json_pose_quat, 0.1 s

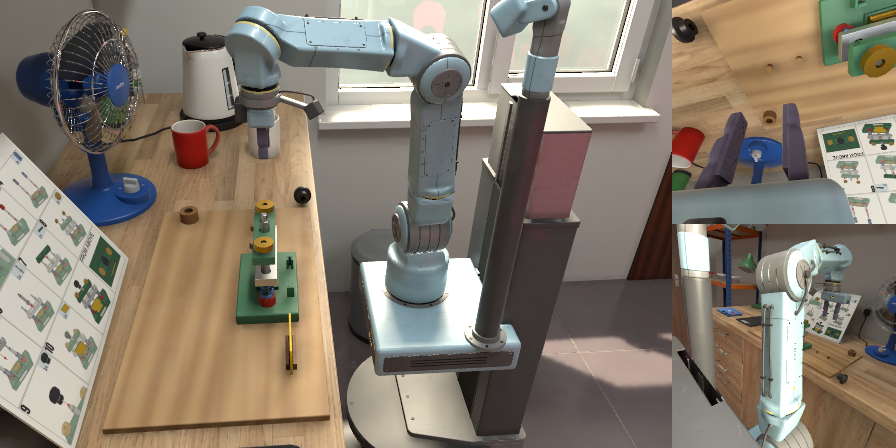R 400 160 203, 0 0 -100, 4 100 0, 36. Base. Camera 357 1110 664, -8 -84 -54, -100 8 1
{"arm": {"position": [0.400, 0.160, 0.203], "rotation": [0.000, 0.020, 1.000, -0.002], "gripper": 0.036}, "base": [0.000, 0.000, 0.000]}

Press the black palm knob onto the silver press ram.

{"base": [0.000, 0.001, 0.000]}
